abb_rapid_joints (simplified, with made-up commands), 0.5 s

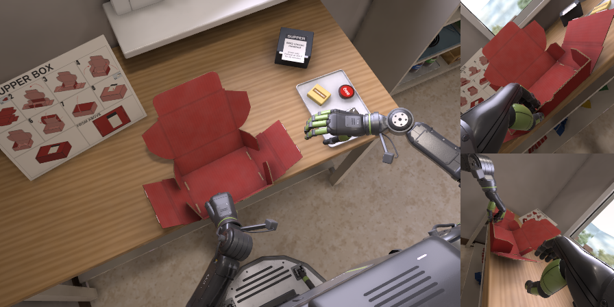R joints 5 63 -18 100 124 -44 -74, 440 -262 919, 27 43 -87, 44 74 50, 55, tips 15 12 124, 21 82 125, 4 82 125, -12 82 122, -28 84 109. L joints 7 22 -47 123 -11 -79 44, 384 64 833, 14 -1 -99, -98 14 -14, 0, tips 16 -42 124, 21 -56 125, 3 -53 124, -12 -50 122, -28 -52 109. Torso joints 463. Base. Camera 148 166 1885, 34 -17 -92, -42 -91 1
T_ROB_R: MoveAbsJ [5.3,62.8,-17.7,100.2,123.5,-43.6,-73.7], v10, fine, tool0;
T_ROB_R: g_MoveTo 55.1;
T_ROB_R: Set_thumb [14.8,11.9,124.4];
T_ROB_R: Set_index [21.1,81.9,125.2];
T_ROB_R: Set_middle [4.0,82.1,125.2];
T_ROB_R: Set_ring [-12.1,82.5,121.7];
T_ROB_R: Set_little [-27.5,84.4,109.0];
T_ROB_L: MoveAbsJ [7.1,21.5,-46.9,123.1,-11.2,-78.9,44.5], v10, fine, tool0;
T_ROB_L: g_MoveTo 0.0;
T_ROB_L: Set_thumb [15.8,-42.1,124.0];
T_ROB_L: Set_index [21.1,-55.7,125.4];
T_ROB_L: Set_middle [3.4,-53.3,124.3];
T_ROB_L: Set_ring [-12.2,-50.0,121.8];
T_ROB_L: Set_little [-27.6,-52.4,109.2];
Set_torso [463.3];
Set_base [0.0,0.0,0.0];

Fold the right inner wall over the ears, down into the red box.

T_ROB_R: MoveAbsJ [5.5,62.7,-17.8,100.0,123.4,-43.7,-73.5], v10, fine, tool0;
T_ROB_R: g_MoveTo 55.2;
T_ROB_R: Set_thumb [15.0,12.5,124.5];
T_ROB_R: Set_index [21.0,81.1,125.2];
T_ROB_R: Set_middle [4.0,81.8,125.3];
T_ROB_R: Set_ring [-12.2,82.9,121.7];
T_ROB_L: MoveAbsJ [8.6,21.4,-46.0,119.1,-9.4,-75.6,43.8], v40, fine, tool0;
T_ROB_L: Set_thumb [18.9,-69.0,111.0];
T_ROB_L: Set_index [20.0,-40.9,119.3];
T_ROB_L: Set_middle [4.1,-47.2,121.2];
T_ROB_L: Set_ring [-12.1,-47.2,120.3];
T_ROB_L: Set_little [-27.4,-53.1,109.2];
Set_base [0.0,0.1,0.0];
